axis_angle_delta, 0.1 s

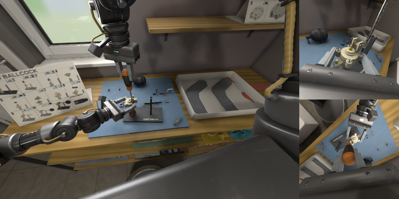R 465 -25 1155, -1 -1 -100, 56 83 -1, 28. L 488 -9 966, 46 -86 -22, -88 -47 0, 72. Base. Head -16 50. Camera 125 -21 1397, 62 -18 -76, -28 -96 0

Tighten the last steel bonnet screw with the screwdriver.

right position: -0.1 0.0 -0.2; rotation: -0.14 0.03 -0.99 0.1; gripper: 0.0
left position: 0.0 0.0 0.0; gripper: 6.2
base: 0.0 0.0 0.0
